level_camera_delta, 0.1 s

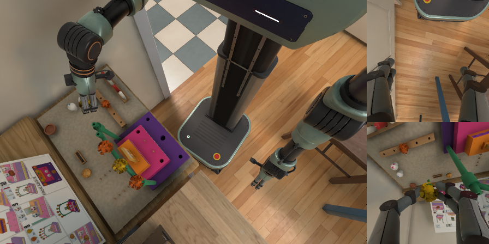R -356 564 252, -41 88 -24, 48 -2 -87, 26, tips 0 -21 145, 12 23 146, -12 22 147. L 310 968 49, 12 99 -5, 60 -4 80, 126, tips 0 75 145, 12 -74 147, -12 -74 147. Base. Camera 1592, -6 95 30, 100 7 0

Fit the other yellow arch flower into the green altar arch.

R511481482498471499485t500507498i500496499m500494499 L500500500500500500500 B500500500
